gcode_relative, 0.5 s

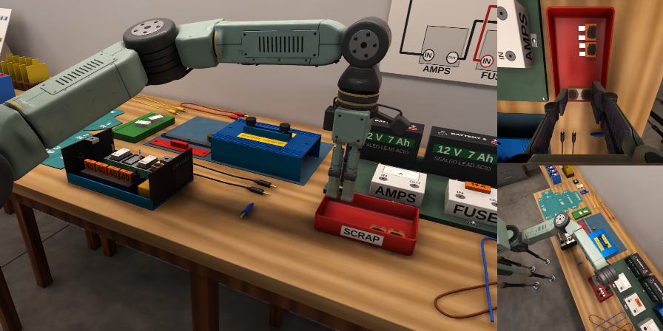R 613 -442 880, 0 0 -100, -100 -3 0, 39. Base. Camera 9 -541 1209, 80 39 -45, 45 -89 3

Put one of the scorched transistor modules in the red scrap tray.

G91 G1 X1.2 Y-18.8 Z0.3 A0.0 B0.0 C0.0 S0.0
